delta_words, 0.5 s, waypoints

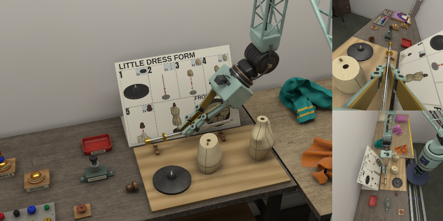R 34 919 1158, -71 68 -18, -36 -13 92, 11. Camera 1009, -3 59 81, 100 4 0

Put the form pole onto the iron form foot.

R left 10 up 39 near 31 tipaway 25 ccw 31 tipleft 20 close 10
